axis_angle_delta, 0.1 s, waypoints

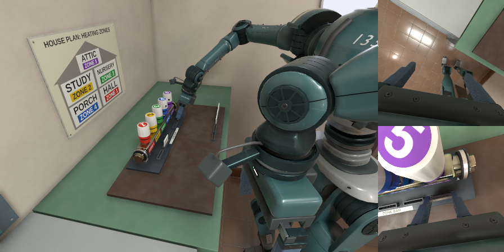R 474 -398 53, 32 -9 -94, -27 -96 0, 45. L 370 270 236, 0 0 -100, 0 -100 0, 110. Base. Camera 488 437 520, -6 -84 -54, -100 7 0

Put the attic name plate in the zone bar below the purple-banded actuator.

right position: -0.1 0.0 0.0; rotation: 0.13 0.90 0.41 0.2; gripper: 5.5
left position: 0.0 0.0 0.0
base: 0.0 0.0 0.0
